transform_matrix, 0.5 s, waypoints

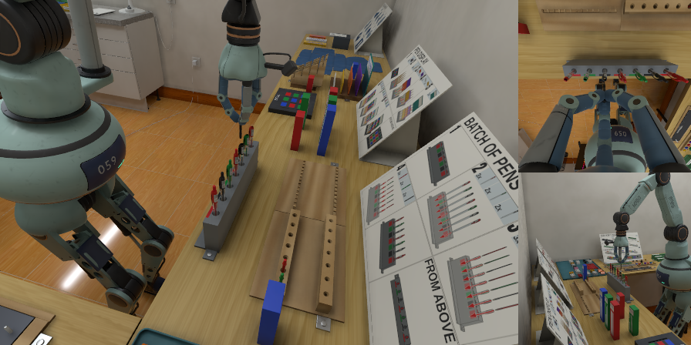R 399 54 992, 0 0 -100, -51 -86 0, 0, tips 0 -7 146, 6 3 146, -9 5 146. Base. Camera 548 -459 1270, -15 77 -62, 97 24 6
matrix: 0.860 -0.510 0.002 0.399 -0.510 -0.860 -0.001 0.054 0.002 0.000 -1.000 0.992; gripper: 0.000; thumb: 0.000 -0.007 0.146; index: 0.006 0.003 0.146; middle: -0.009 0.005 0.146
base: 0.000 0.000 0.000

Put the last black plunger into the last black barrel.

matrix: 0.860 -0.510 0.000 0.403 -0.510 -0.860 0.002 0.053 -0.001 -0.001 -1.000 0.985; thumb: 0.000 0.002 0.141; index: -0.007 -0.002 0.139; middle: 0.005 -0.003 0.138
